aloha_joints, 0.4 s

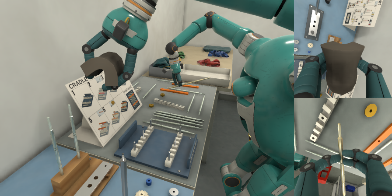R joints 122 85 -123 108 114 -70 109, 394 -345 100, -26 4 -97, 23 -97 -10, 3, tips 0 -13 130, 12 6 131, -12 7 131. L joints 143 83 -107 79 -80 76 22, 615 407 411, 51 10 -86, 86 -4 50, 25, tips 0 22 146, 12 -20 147, -12 -20 147. Torso joints 439. Base. Camera 476 787 554, 9 -90 -43, -99 -11 1
[2.488, 1.452, -1.865, 1.376, -1.397, 1.324, 0.378, 0.20, 0.000, 0.022, 0.146, 0.012, -0.020, 0.147, -0.012, -0.020, 0.147, 2.136, 1.488, -2.144, 1.892, 1.995, -1.224, 1.906, 0.02, 0.000, -0.013, 0.130, 0.012, 0.006, 0.131, -0.012, 0.007, 0.131, 0.439, 0.000, 0.000, 0.000]

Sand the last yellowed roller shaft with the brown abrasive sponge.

[2.489, 1.453, -1.865, 1.378, -1.398, 1.325, 0.379, 0.17, 0.000, 0.020, 0.145, 0.012, -0.018, 0.146, -0.012, -0.018, 0.146, 2.066, 1.390, -2.146, 1.641, 2.051, -1.209, 2.209, 0.00, 0.000, 0.005, 0.115, 0.012, -0.008, 0.122, -0.012, -0.011, 0.116, 0.439, 0.000, 0.000, 0.000]
